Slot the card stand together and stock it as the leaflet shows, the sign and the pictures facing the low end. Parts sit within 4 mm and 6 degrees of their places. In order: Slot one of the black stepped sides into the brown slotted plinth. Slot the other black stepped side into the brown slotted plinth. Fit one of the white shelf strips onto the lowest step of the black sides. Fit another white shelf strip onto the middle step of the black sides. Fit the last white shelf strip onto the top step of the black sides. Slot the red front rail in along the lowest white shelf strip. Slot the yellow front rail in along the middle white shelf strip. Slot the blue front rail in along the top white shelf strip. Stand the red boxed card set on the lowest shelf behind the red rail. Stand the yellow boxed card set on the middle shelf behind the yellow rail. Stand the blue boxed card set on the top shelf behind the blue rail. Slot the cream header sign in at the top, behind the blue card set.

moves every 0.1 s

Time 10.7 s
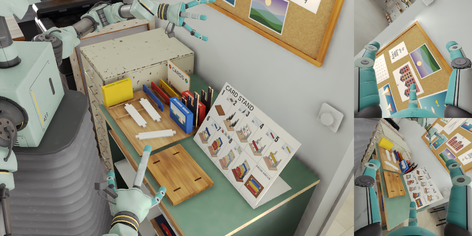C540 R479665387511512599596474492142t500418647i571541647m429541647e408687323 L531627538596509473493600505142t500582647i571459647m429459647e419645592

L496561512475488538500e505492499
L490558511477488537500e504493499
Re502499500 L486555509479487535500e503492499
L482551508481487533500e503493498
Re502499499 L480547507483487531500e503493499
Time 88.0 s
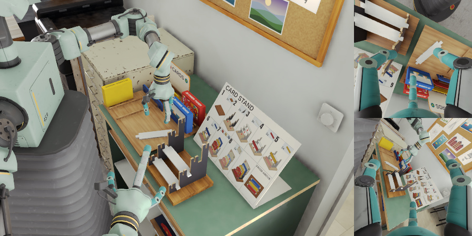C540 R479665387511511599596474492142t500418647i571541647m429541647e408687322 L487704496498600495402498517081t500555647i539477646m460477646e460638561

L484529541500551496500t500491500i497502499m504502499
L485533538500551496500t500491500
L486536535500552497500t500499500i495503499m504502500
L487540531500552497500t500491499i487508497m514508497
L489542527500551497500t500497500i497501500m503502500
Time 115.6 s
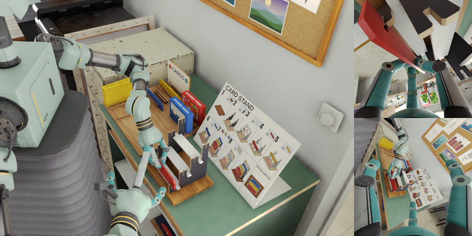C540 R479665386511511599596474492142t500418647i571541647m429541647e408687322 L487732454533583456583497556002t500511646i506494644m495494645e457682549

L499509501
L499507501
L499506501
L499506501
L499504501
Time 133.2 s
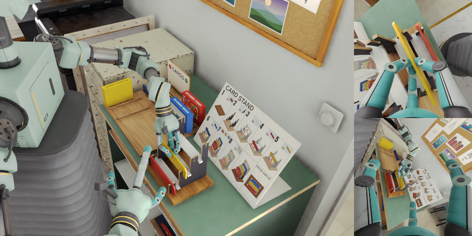C540 R479665386511511599596474492142t500418647i571541647m429541647e408687322 L499723461520588458414495449001t500512647i505495646m494495645e460674551

L499505501
L499504501
hold
hold
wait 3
L499501501
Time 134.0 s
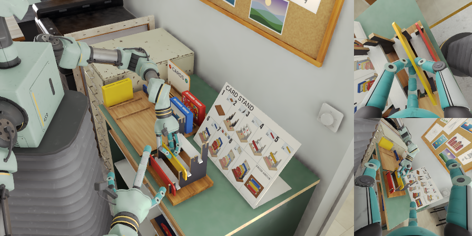C540 R479665386511511599596474492142t500418647i571541647m429541647e408687322 L499725461520588458414495449001t500512647i505495646m494495645e460675551

L499504501
hold
L499503501
L499504501
L499505501
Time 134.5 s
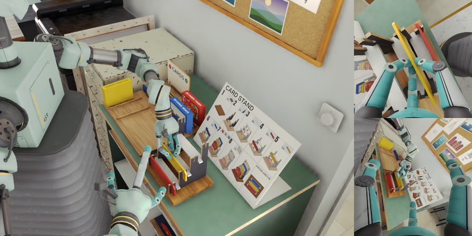C540 R479665386511511599596474492142t500418647i571541647m429541647e408687322 L499726461520588458414495449001t500512647i505495646m494495645e459676550

L499506501
L499504501
hold
hold
hold
Lt500487493i486509490m513509491
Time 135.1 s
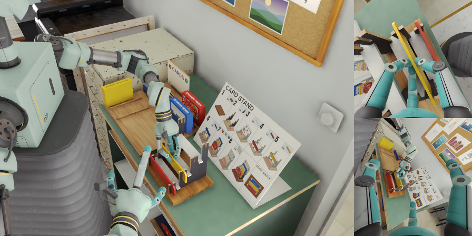C540 R479665386511511599596474492142t500418647i571541647m429541647e408687322 L499728461520588458414495449001t500512647i505495646m494495645e459677550

Lt500495498i495503497m505503497
Lt500501500i501500500m499500500
Lt500502500i502499500m498499500
Lt500503500i503499500m497499500
Lt500504499i503498499m497498499
Lt500512499i513494500m488494500
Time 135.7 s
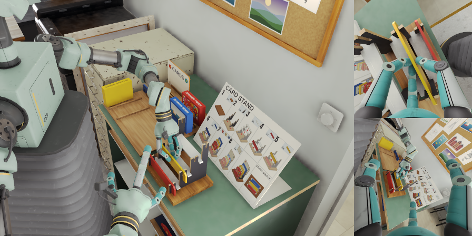C540 R479665386511511599596474492142t500418647i571541647m429541647e408687322 L499728461520588458414495449009t500516647i508493646m492493645e459677550

Lt500509499
L499499501t500505500m490496501
hold
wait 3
L499499502
L500499502
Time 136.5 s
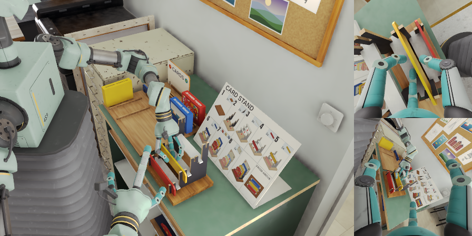C540 R479665386511511599596474492142t500418647i571541647m429541647e408687322 L499728461520588458414495449031t500524647i520488647m480488646e459678550

hold
hold
hold
L499492501
L499485501
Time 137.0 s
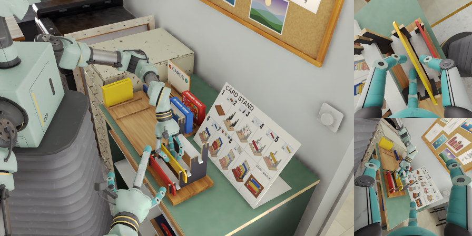C540 R479665386511511599596474492142t500418647i571541647m429541647e408687322 L499728461520588458414495449031t500524647i520488647m480488646e459677550

L499473501
L498463501
L496451504
L492445510501500501500
L482453525504500503500e500464518
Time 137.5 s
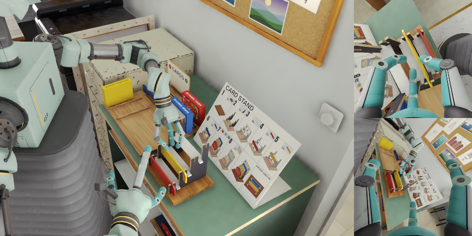C540 R479665386511511599596474492142t500418647i571541647m429541647e408687322 L499713462520588458414495449031t500524647i520488647m480488646e462667552

L473467541508500505500e492467526
L468482554512500507500
L467490560514500508500
L469496563516501509500
L471499565516501509500
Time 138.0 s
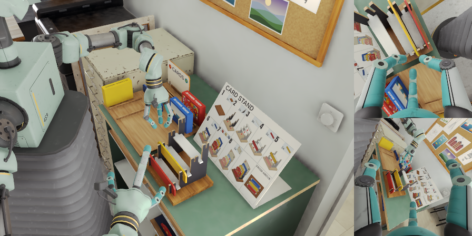C540 R479665387511511599596474492142t500418647i571541647m429541647e408687322 L486705485511596474414496449031t500524647i520488647m480488646e456655565

L474502566517500510500
L477503567517500510500
L480505568517500510500
L483506569516500509500
L485508569516500509500e477494519
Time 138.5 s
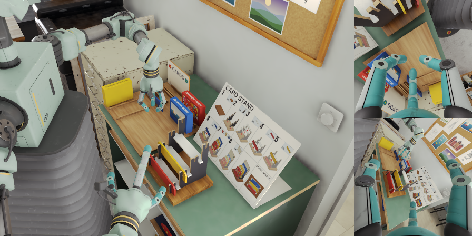C540 R479665386511511599596474492142t500418647i571541647m429541647e408687322 L478707513499600496415497448031t500524647i520488647m480488646e446647576

L487509569516500509500e478497517
L490510569517501509500
L492511569517501509500
L495513568517500509500
L497515568517500509500
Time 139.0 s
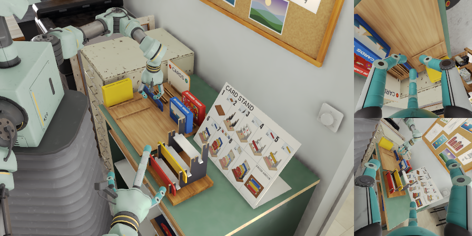C540 R479665387511511599596474492142t500418647i571541647m429541647e408687322 L474712541486597519415498448031t500524647i520488647m480488646e437646583

L500517567517500509500
L502519567517500508500
L503523566517501508500
L504526563516501508500
L504529555514501507500
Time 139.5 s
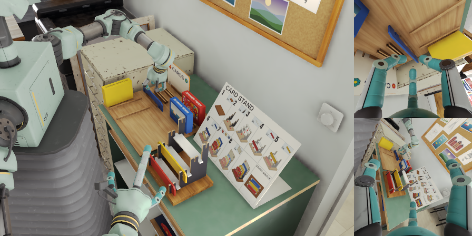C540 R479665387511512599596474492142t500418647i571541647m429541647e408687322 L476721568475588540415500448031t500524647i520488647m480488646e435648584

L504529546511500506500
L502526532508500503500
L500521520
L499513510
hold
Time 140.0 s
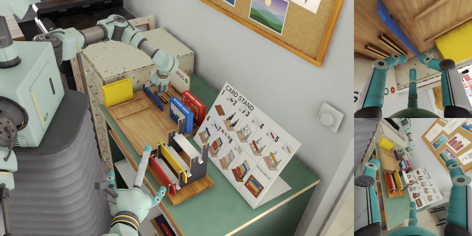C540 R479665387511512599596474492142t500418647i571541647m429541647e408687322 L476730580471583548415501448031t500524647i520488647m480488646e436654583

hold
hold
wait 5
L498499498
hold
hold
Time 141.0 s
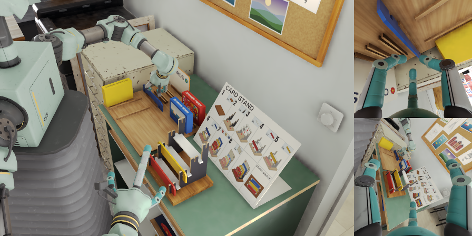C540 R479665387511512599596474492142t500418647i571541647m429541647e408687322 L476731580472583548415501448031t500524647i520488647m480488646e435655583

hold
hold
L498506501
L497513503
L495522506500500501500
L494526507
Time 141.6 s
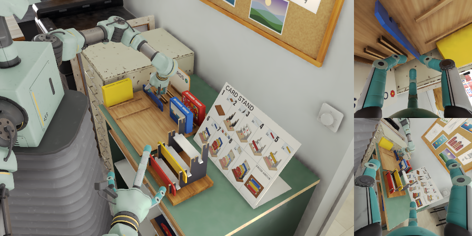C540 R479665387511511599596474492142t500418647i571541647m429541647e408687322 L476734580471583548415501448031t500524647i520488647m480488646e435656583

L494526507
L494522505
L495514503
hold
hold
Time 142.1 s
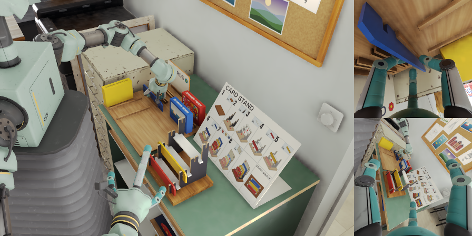C540 R479665387511512599596474492142t500418647i571541647m429541647e408687322 L474743582471583548415500448031t500524647i520488647m480488646e435661582

hold
L499499500
hold
Lt500495500i496503500m503502501
hold
Lt500495500i496503500m504502500
Lt500495500i495503500m505503500
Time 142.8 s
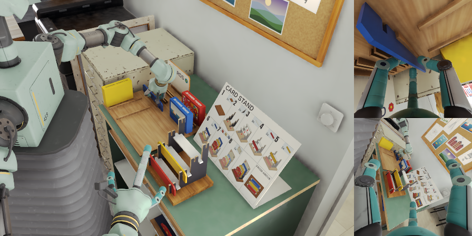C540 R479665387511512599596474492142t500418647i571541647m429541647e408687322 L474743582471583548415500448023t500519647i517490647m482490647e435661582

Lt500495500m505503500
Lt500495500i495502500m505503500
Lt500495500i495503500m505503500
Lt500495500i495503500m505503500
Lt500499500i495503500m505503500
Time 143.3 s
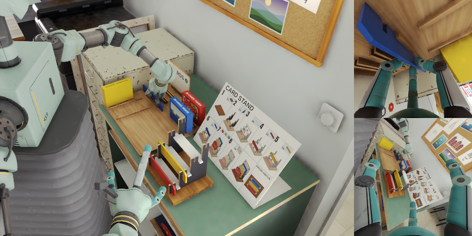C540 R479665387511512599596474492142t500418647i571541647m429541647e408687322 L474743582471583548415500448010t500513647i511493647m489493647e435661582

Lt500500499i495504499m500501499
Lt500494497i495504496m505504496
Lt500487494i489508492m512508492
Lt500482491i482511487m519511488
Lt500482491i484512488m517512488
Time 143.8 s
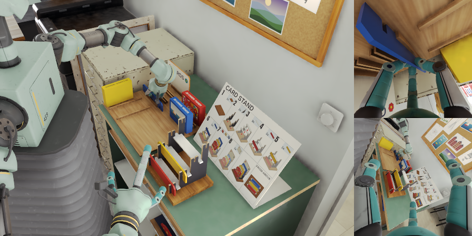C540 R479665387511512599596474492142t500418647i571541647m429541647e408687322 L474743582471583548415500448002t500511647i506495645m494495645e435661582

Li484512488
hold
Li485512488
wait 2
L499493500
L499485500
L499475500t500483490m514512489
L500466498499503500500
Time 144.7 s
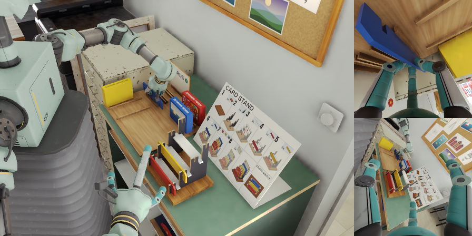C540 R479665387511512599596474492142t500418647i571541647m429541647e408687322 L474738582471583548415500448002t500511647i506495645m494495645e434659583

L505455493493510503500i486513489
L511446486487520505500
L518443477481529507500
L522446470478536508500
L525451463477539508500
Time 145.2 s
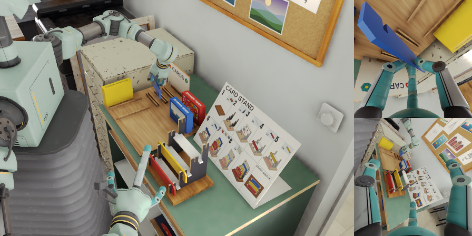C540 R479665387511512599596474492142t500418647i571541647m429541647e408687322 L480718574479590537403485481002t500511647i506495645m494495645e432650586

L527456458477542507500e513493493
L528461454478543505500
L528465451479544503500t500482489i487513489m513513489
L526468449480544501500
L525469447481545499500
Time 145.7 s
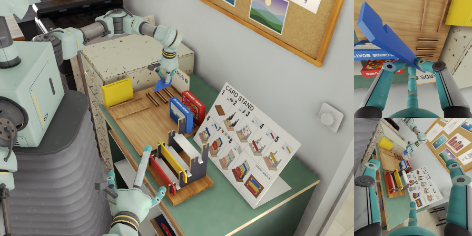C540 R479665387511511599596474492142t500418647i571541647m429541647e408687322 L492703555491598518412483545002t500511647i506495645m494495645e437648583

L524472445483545497500
L523474444484545495500
L521476442485545493500
L519478441486546492500
L516480440487546490500i488514490m512513490
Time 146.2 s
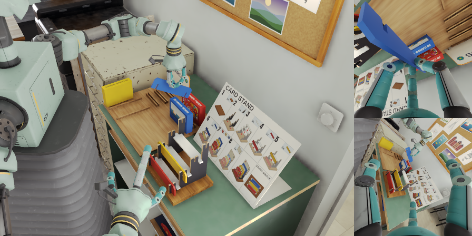C540 R479665387511511599596474492142t500418647i571541647m429541647e408687322 L502694531504600498457503590002t500511646i506495645m494495645e445649576

L515481439488546488500e522521477
L513483439489545486500
L511485438490545484500
L509487437492544482500
L507488436493544480500
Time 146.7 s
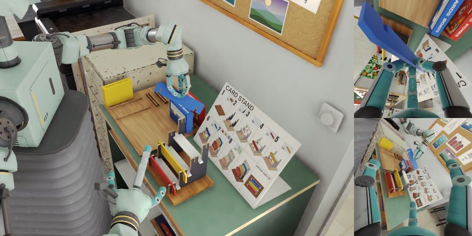C540 R479665387511512599596474492142t500418647i571541647m429541647e408687322 L507688505516596478521519596002t500511647i506495645m494495645e454657567

L505489435494543478500
L502491435495542477500e517537463
L499494435496541475500
L497499436497539475500t501481489m511513491
L495510441498532478500
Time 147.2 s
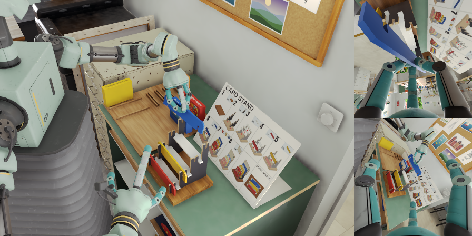C540 R479665386511511599596474492142t500418647i571541647m429541647e408687322 L509686477528587459575507566002t500511647i506495645m494495645e460671553

L494523449498523483500
L494535467499514489500e491548470
L496541483e484546480
L497537495e483537488
L498528500t501480488i489514491
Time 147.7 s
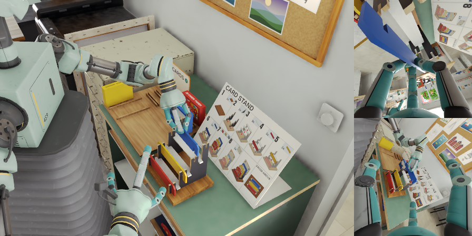C540 R479665386511511599596474492142t500418647i571541647m429541647e408687322 L507699466531583453585498553002t500511647i506495645m494495645e457689542

L498516501
L499507501
L499502501
hold
hold
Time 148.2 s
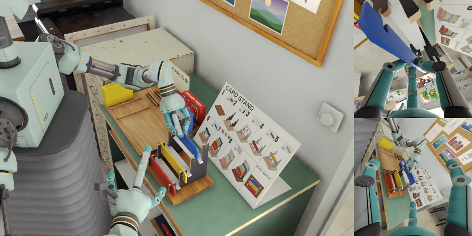C540 R479665386511511599596474492142t500418647i571541647m429541647e408687322 L507703466531583453585498553002t500511647i506495645m494495645e455692541

Lt501480488m510513492
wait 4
L499498502
hold
hold
L499500501500499499500
L499503501t501479487i490514491m509514492
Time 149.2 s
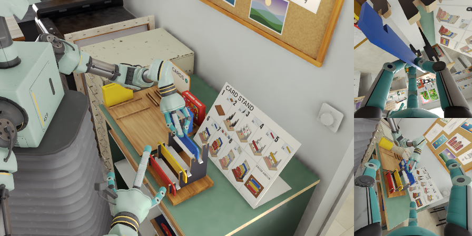C540 R479665386511511599596474492142t500418647i571541647m429541647e408687322 L508703466531583454585498553002t500511647i506495645m494495645e455692542

L499506500501499499500
L498509501
L499512501
L499514501
L499514501
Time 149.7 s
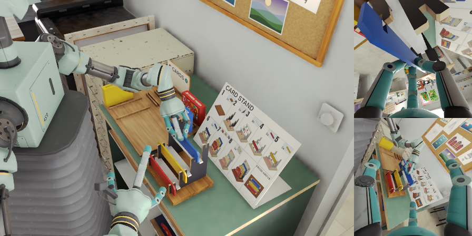C540 R479665386511511599596474492142t500418647i571541647m429541647e408687322 L508708466532583454584497554002t500511647i506495645m494495645e453695541

L499512501
L499509501
L499507501
L499505501
L498505501
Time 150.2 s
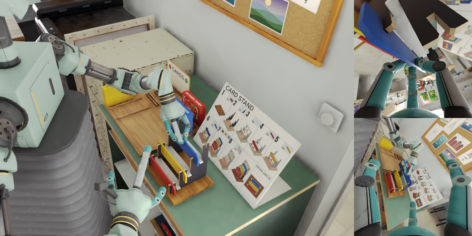C540 R479665386511511599596474492142t500418647i571541647m429541647e408687322 L508712466532583454584497554002t500511647i506495645m494495645e451698540

Lt501479487i491514492m508514492
hold
L499500501
hold
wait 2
L499501501
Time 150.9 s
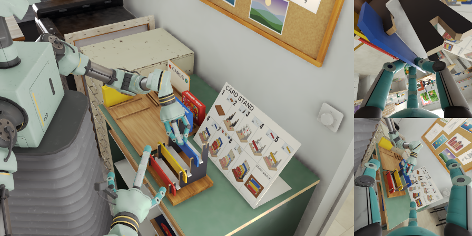C540 R479665386511511599596474492142t500418647i571541647m429541647e408687322 L508713466532583454584497554002t500511647i506495646m494495645e450699540

L499503501e497506496
L499504501
L499505501
L499506501
L499507501
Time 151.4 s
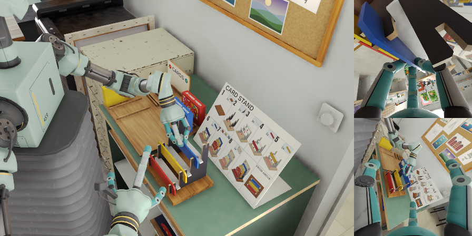C540 R479665386511511599596474492142t500418647i571541647m429541647e408687322 L508715466532583454584497554002t500511647i506495646m494495645e449701539

L499506501
L499504501
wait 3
Lt500489494i495507496m504506496
Lt500499500i499500500m501500500
Lt500501500i501499500m499499500
Lt500503500i503499500m498499500
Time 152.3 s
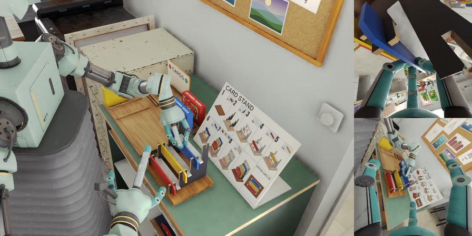C540 R479665386511511599596474492142t500418647i571541647m429541647e408687322 L508717466532583454584497554005t500513647i506494646m493494646e448702539

Lt500503499i504499499m497499499
L499499501t500508499i509496500m492496500
Lt500510500i515494501m486494501
Lt500508500i511495501m489495501
hold
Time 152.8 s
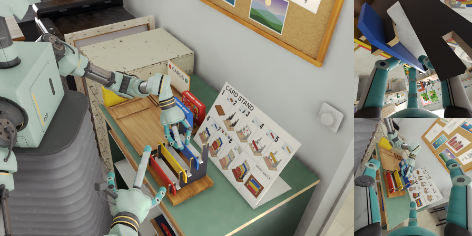C540 R479665386511511599596474492142t500418647i571541647m429541647e408687322 L508717466532583454584497554029t500523647i519489646m482489646e448702539

Lt500501500
hold
hold
L498499501
hold
L498499500
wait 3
L499493501
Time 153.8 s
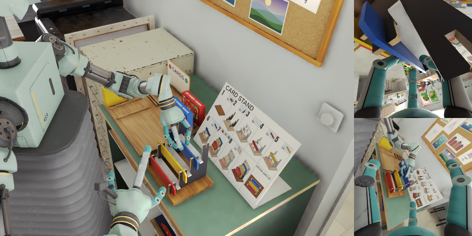C540 R479665386511511599596474492142t500418647i571541647m429541647e408687322 L507717466532583454584497554032t500524647i521488646m479488646e448702539

L498486501
L498476502
L498467501
L499454501e522471504
L499444501e527462504
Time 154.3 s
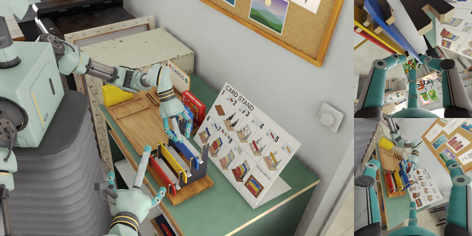C540 R479665386511511599596474492142t500418647i571541647m429541647e408687322 L507705466532583454584497554032t500524647i521488646m479488646e452696541

L499436501e529455505
L499435501e529450506
L499439501e525451505
L499447502e520457504
L499458502
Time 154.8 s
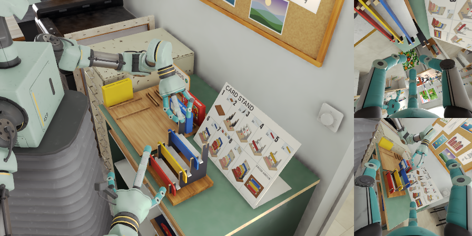C540 R479665386511511599596474492142t500418647i571541647m429541647e408687322 L507682466533583455584496554032t500524647i521488646m479488646e463677543

L498470501
L498481501
hold
hold
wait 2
L499499502
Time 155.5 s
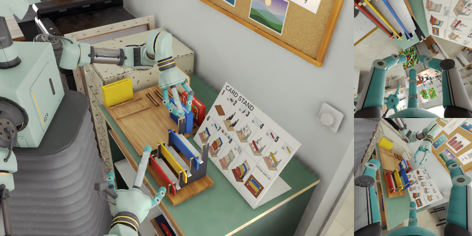C540 R479665386511511599596474492142t500418647i571541647m429541647e408687322 L507676466532583455584497554032t500524647i521488646m479488646e466669544

L501500507502500499500
L503501516505501498500e498490510
L507501528509502498500e496479521
L510501543513502498500e492467532
L513501559516502498500e486459541
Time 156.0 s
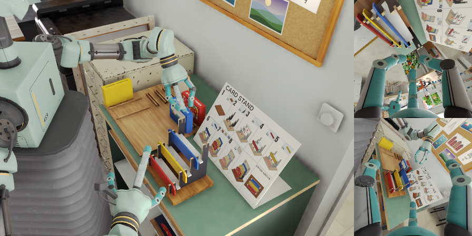C540 R479665386511511599596474492142t500418647i571541647m429541647e408687322 L510677475533587463585489551032t500524647i521488646m479488646e465664550

L514500575517501499500e479453547
L513499588517499500500e470451552
L509497598515497501500e463451552
L504495604513495501500e456455552
Re502499501 L498495605510494502500e451460548
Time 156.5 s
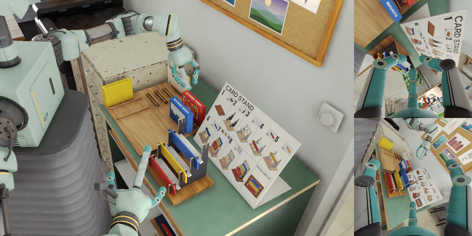C540 R479665387511511599596474492142t500418647i571541647m429541647e408687322 L515677513534593484584478550032t500524647i521488646m479488646e452645571

L492495601507493502500e449467542
L488497591504493502500e453476534
L486498576502493501500e457486528
L487499558500494501500e466490520
L490499538
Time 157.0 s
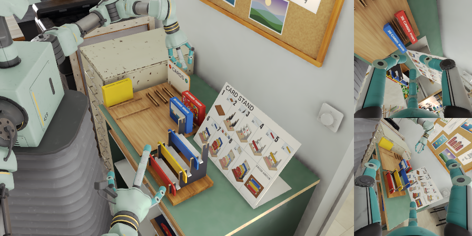C540 R479665387511512599596474492142t500418647i571541647m429541647e408687322 L511676546533594491580478556032t500524647i521488646m479488646e433635585

L493500521
hold
hold
hold
hold
hold
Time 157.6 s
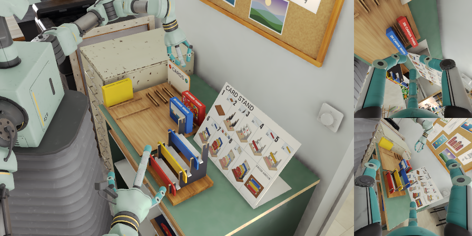C540 R479665387511511599596474492142t500418647i571541647m429541647e408687322 L510676549533594491579478557032t500524647i521488646m479488646e429634587

hold
hold
L499499499
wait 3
L500493501t500503500i503499500m497499500
L502490503t500511500i510495500m490495500
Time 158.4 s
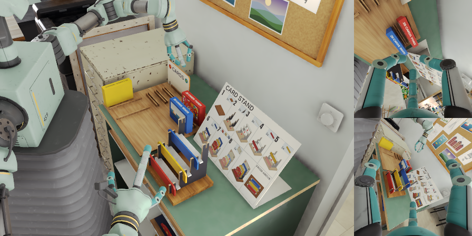C540 R479665387511512599596474492142t500418647i571541647m429541647e408687322 L510676549533594491579478557035t500526647i522487646m478487646e429634587

L507499508498500501500t500519500i517491500m483491500
L512517512496501502500
L515539513494502505500
L517555512492503506500
L516564508490504507500i501499500
